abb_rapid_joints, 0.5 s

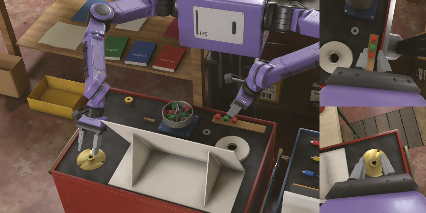R joints 106 38 60 70 72 56 26, 730 -293 55, 56 -4 -83, -7 -100 0, 45. L joints 121 62 59 123 99 68 -61, 420 137 69, -1 -46 -89, -100 3 0, 30. Torso joints 789. Base. Camera 1761 471 1403, -66 -31 -69, -35 93 -8
T_ROB_R: MoveAbsJ [106.0,38.3,60.1,70.2,71.8,56.0,26.2], vmax, fine, tool0;
T_ROB_R: g_MoveTo 44.9;
T_ROB_L: MoveAbsJ [120.5,62.1,58.6,122.9,99.3,67.7,-61.1], vmax, fine, tool0;
T_ROB_L: g_MoveTo 29.9;
Set_torso [789.2];
Set_base [0.0,0.0,0.0];

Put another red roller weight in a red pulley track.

T_ROB_R: MoveAbsJ [106.0,38.2,60.1,70.2,71.8,56.0,26.2], vmax, fine, tool0;
T_ROB_L: MoveAbsJ [117.4,61.6,56.8,122.9,97.6,63.6,-60.2], vmax, fine, tool0;
Set_base [0.1,0.0,0.0];
